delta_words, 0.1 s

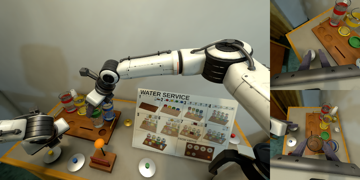R -193 402 370, -45 87 19, 39 0 92, 67. L -364 496 269, -40 86 33, 63 -1 77, 33. Base. Head -14 38. Camera 585, 0 61 79, 100 0 0

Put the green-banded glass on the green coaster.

R left 36 down 3 away 39 cw 4 close 10 L left 11 down 18 near 32 tipnear 2 ccw 4 tipright 2 close 3 B500500500
